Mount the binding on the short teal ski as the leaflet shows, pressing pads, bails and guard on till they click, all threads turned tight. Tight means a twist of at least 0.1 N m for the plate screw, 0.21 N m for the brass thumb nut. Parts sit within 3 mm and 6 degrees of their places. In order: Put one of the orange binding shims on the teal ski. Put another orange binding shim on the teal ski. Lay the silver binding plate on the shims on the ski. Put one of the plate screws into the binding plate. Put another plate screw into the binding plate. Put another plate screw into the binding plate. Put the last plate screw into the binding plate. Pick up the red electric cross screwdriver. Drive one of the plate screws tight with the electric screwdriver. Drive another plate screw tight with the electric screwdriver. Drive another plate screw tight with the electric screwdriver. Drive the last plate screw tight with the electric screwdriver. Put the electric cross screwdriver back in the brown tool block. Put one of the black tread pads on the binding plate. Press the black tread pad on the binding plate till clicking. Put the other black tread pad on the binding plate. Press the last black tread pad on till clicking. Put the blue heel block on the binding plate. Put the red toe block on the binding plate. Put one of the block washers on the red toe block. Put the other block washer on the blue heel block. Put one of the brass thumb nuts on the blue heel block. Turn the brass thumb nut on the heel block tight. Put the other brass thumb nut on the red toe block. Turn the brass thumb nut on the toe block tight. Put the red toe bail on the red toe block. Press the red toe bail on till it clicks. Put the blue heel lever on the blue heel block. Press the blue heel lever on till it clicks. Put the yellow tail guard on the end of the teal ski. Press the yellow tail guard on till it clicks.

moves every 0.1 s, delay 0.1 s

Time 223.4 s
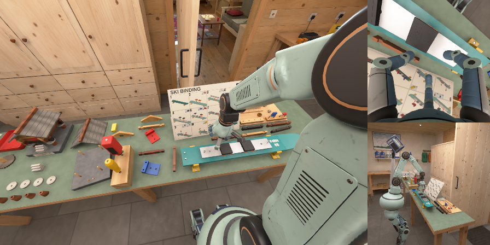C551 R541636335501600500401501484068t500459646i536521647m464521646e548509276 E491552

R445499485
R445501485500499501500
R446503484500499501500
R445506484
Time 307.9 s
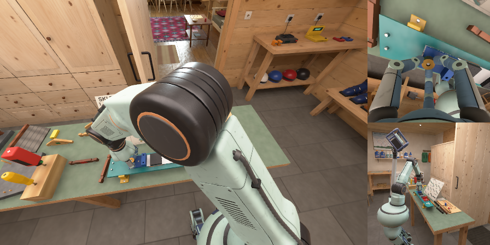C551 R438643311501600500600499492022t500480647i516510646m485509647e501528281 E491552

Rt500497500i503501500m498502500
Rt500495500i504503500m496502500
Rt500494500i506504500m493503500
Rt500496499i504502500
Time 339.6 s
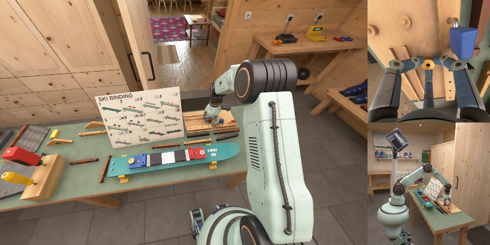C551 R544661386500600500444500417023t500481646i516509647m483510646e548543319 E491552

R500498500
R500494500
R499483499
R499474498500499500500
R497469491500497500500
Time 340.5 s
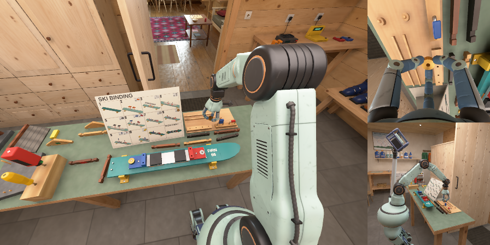C551 R541645378501600500451501413022t500481646i516509646m483510646e547530308 E491552

R483491448500485500500
R483491448499485500500
R484490447499485500500t500508496i490494495
R484491448499486500500
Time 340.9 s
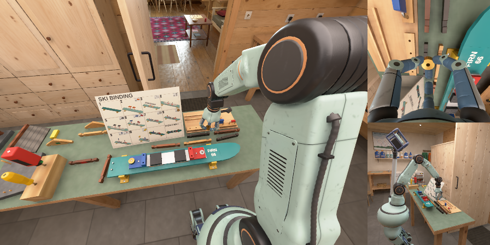C551 R534640357501600501471502404022t500481646i516508646m483510646e544518293 E491552

R484492449499486500500
R484493450499486500500
R485494454499487500500
R489497464499490500500
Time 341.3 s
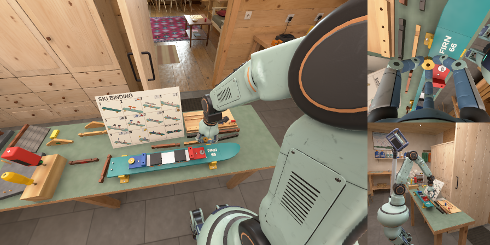C551 R527637334501600502492502400022t500481646i516508646m483510646e544510277 E491552

R493499477499493500500
R496501489
R498501497
Rt500507498i492495496m507494497
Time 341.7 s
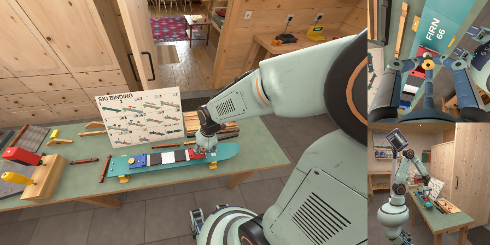C551 R524636323501600501503501400022t500481646i516508646m483510646e545507270 E491552

R500500500t500505498i493496497m506495497
hold
R500500500500499500500m506496497
Rt500506497
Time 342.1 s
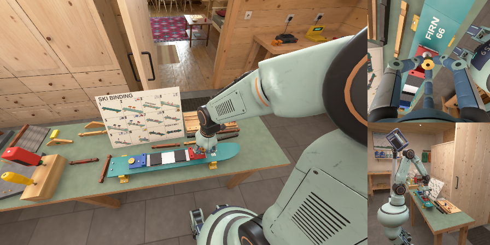C551 R524636323501600501502501400023t500480646i516509646m483509646e545507270 E491552

hold
hold
R500501500
R500502501
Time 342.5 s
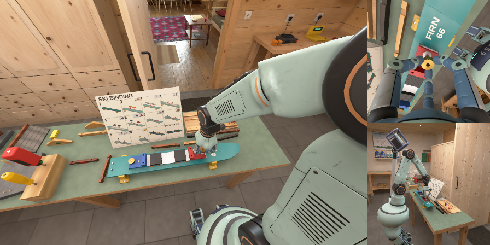C551 R524637323501600501503501400023t500480646i516509646m483509646e545508270 E491552

R500503502500500501500
R500505502
R500505501
R500505501
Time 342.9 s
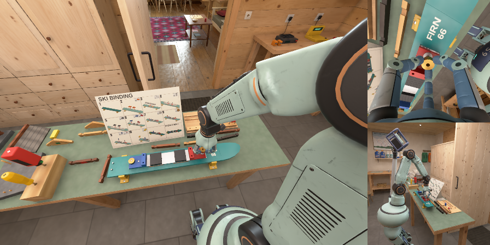C551 R524638323500600501503501400023t500480646i516509646m483509646e544508272 E491552

R500505501t500506498i494495497m507496497
R500504501
R500503500500500501500
R500504500
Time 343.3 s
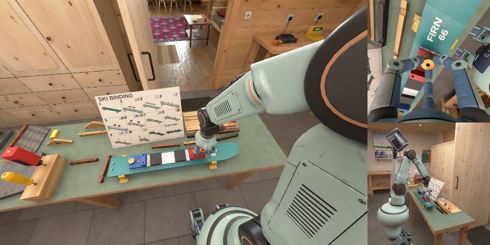C551 R524640324500600501503501400023t500480646i516508646m483510646e544509274 E491552

R500505500
R500505500
R500504500
R500500500t500507497i492495496m507495496
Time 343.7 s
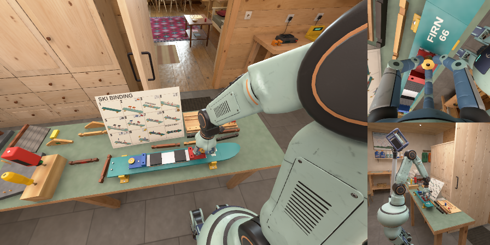C551 R523642324499600501503501400023t500480646i516508646m483510646e543509275 E491552

hold
R500500500
hold
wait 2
R500500500500525500500
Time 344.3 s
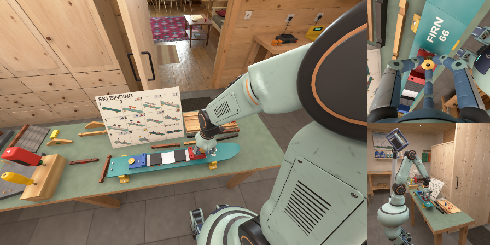C551 R524642324499600501503501400022t500480646i516508646m483510646e543509275 E491552

R500500500500549500500t500508497i491494496m508494496
R499500500500557500500t500507497i492495496m507494496
R499500500500559500500t500508497i491494496m509493496
R500500500500559500500t500509496i490493495m510493495
